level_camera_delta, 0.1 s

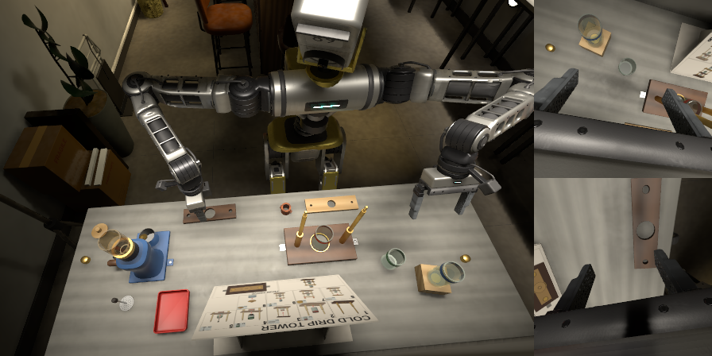R -225 774 360, -2 100 -4, -25 3 97, 78. L 421 627 274, 4 91 -42, -100 0 -9, 110. Base. Camera 1705, -1 86 52, 100 2 0

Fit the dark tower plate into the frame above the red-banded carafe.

R492549512504513498500 L500500500 B500500500
